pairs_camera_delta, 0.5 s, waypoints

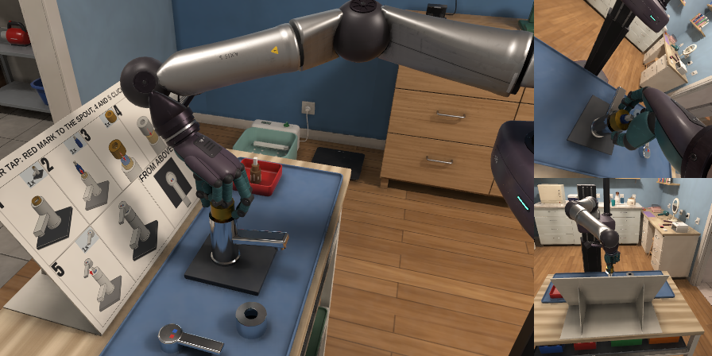R -77 46 785, -2 84 55, 92 22 -31, 45, tips 15 17 124, 23 77 125, 6 76 125, -10 40 66, -21 39 60. Base. Camera 614, 0 -83 -56

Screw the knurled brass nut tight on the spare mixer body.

position x=+0 y=-2 z=-2 rotation rx=+1.5 ry=-60.6 rz=-40.7 grip=-1 thumb thumb_x=+0 thumb_y=+0 thumb_z=+0 index index_x=+1 index_y=+0 index_z=+0 middle middle_x=+0 middle_y=+0 middle_z=+0 ring ring_x=+0 ring_y=+0 ring_z=-1 little little_x=+0 little_y=+0 little_z=+0 | base forward=+0 left=+0 turn_left=+0.0
